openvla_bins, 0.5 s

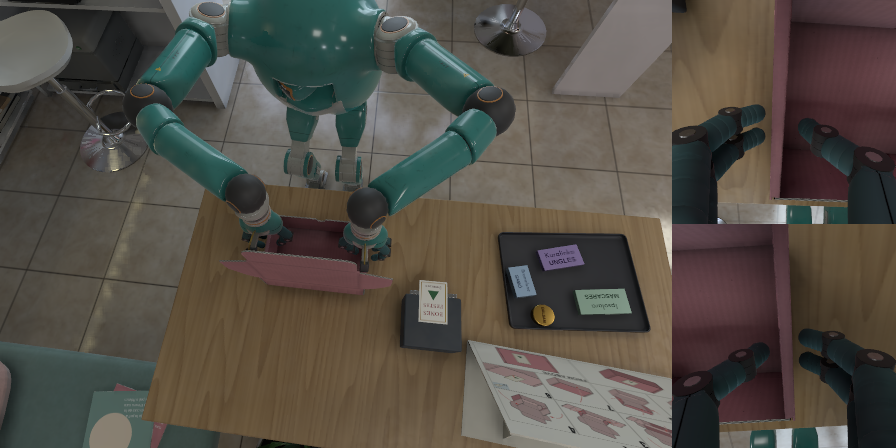R -155 39 884, 3 40 92, -99 -10 8, 25, tips 0 -21 145, 12 21 146, -12 21 146. L 66 63 864, 5 39 92, -99 -9 9, 28, tips 0 21 145, 12 -24 146, -12 -24 146. Base. Camera 891, -5 -37 -93

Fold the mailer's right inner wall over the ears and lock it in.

141 120 96 117 127 129 58 128 128 128 128 128 128 128 128 128 113 115 99 119 128 129 59 128 128 128 128 128 128 128 129 128 128 128 128
